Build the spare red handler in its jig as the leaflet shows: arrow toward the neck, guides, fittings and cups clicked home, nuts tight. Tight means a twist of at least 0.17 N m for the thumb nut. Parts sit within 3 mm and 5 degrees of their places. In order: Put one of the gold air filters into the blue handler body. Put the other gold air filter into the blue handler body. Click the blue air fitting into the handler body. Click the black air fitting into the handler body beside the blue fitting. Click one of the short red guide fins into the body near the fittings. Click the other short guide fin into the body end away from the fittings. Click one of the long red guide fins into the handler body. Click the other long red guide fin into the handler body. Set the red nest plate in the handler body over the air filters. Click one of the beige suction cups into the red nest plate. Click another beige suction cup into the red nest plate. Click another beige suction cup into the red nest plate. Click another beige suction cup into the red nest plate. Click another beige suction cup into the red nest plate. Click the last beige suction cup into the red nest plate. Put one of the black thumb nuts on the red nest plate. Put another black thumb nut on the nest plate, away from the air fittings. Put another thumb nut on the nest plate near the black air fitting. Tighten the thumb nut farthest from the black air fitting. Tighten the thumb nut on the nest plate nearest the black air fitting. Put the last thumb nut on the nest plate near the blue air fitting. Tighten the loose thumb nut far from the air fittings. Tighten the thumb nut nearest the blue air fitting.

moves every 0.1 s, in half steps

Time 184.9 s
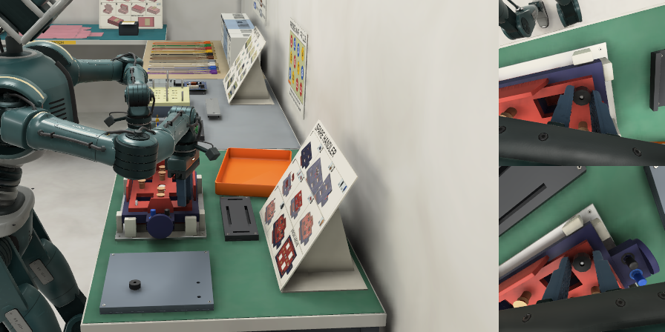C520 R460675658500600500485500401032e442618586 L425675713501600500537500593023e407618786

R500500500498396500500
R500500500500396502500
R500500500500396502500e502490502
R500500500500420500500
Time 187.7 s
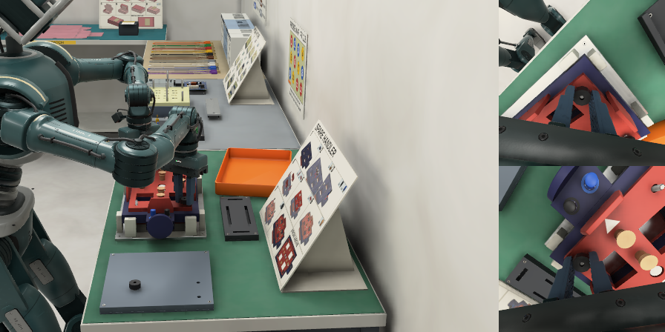C520 R459675658499600499418500557022e441622586 L425675713500600500582500557022e407617786

R500500500500606498500 L500500500502600500500
R500500500500606496500 L500500500502600498500
R500500500500604496500e498506500 L500500500502598498500e504488502
R500500500500606498500 L500500500502600498500
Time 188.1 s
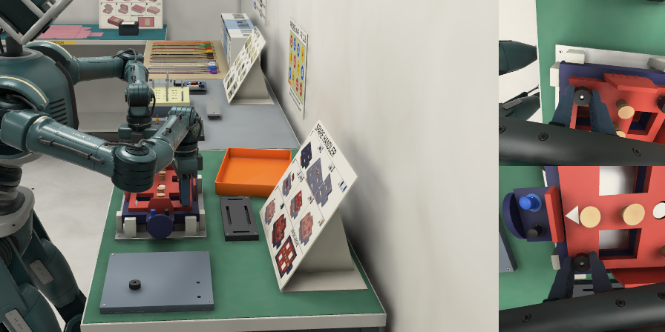C520 R459675658500600499484501599022e441625587 L425675713500600500599500485022e408615786

R500500500500606498500 L500502500500600498500
R500500500500604498500 L500502500500600498500
R500500500500604498500e498510500 L500502500500598498500
R500500500502606498500 L500502500500598498500
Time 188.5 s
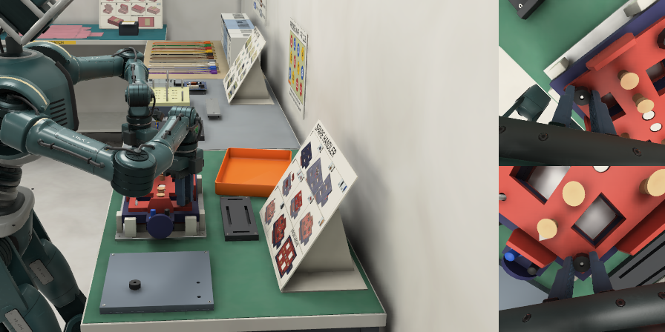C520 R459675658500600499558501581022e440628587 L425675713500600500563500422022e408614786

R500500500502606498500 L500502500500600498500e502486498
R500500500500600500500 L500502500500600498500
R500500500500564500500 L500502500500598498500
L500502500500600498500
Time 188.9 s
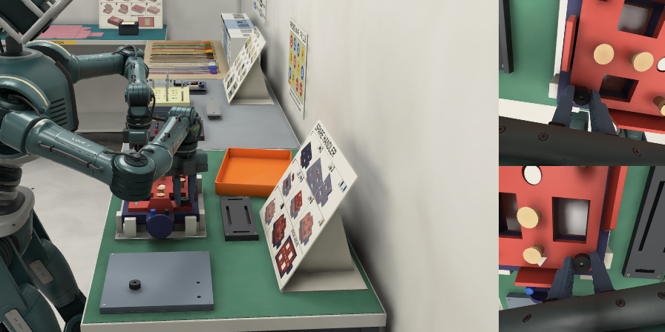C520 R459675658500600499593500538023e439630588 L425675713500600500494500400022e408611786

L500502500500600498500
L500502500500594500500
L500502500500562500500
R502500500500502500500 L500502500500526500500
